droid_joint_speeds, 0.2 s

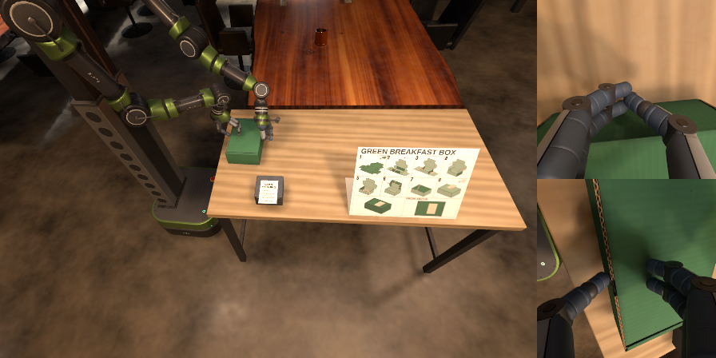R joints -33 7 79 11 -102 34, 447 10 884, 35 0 -94, 94 0 35, 40, tips 0 -27 145, 12 29 146, -12 29 147. L joints -15 34 31 48 -61 68, 626 3 864, 16 -6 -98, -17 -98 3, 0, tips 0 6 144, 12 -3 147, -12 -5 146. Torso joints 808. Base. Camera 808 -881 1817, -13 55 -82, 99 12 -7

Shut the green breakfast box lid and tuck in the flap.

[0.00, 0.00, 0.00, 0.00, 0.00, 0.00, 0.66, 0.000, -0.013, -0.001, 0.000, 0.013, 0.001, 0.000, 0.016, -0.004, 0.00, 0.00, -0.01, 0.00, 0.00, 0.00, 1.00, 0.000, 0.000, 0.000, 0.000, 0.000, 0.000, 0.000, 0.000, 0.000, 0.000, 0.000, 0.000, 0.00]
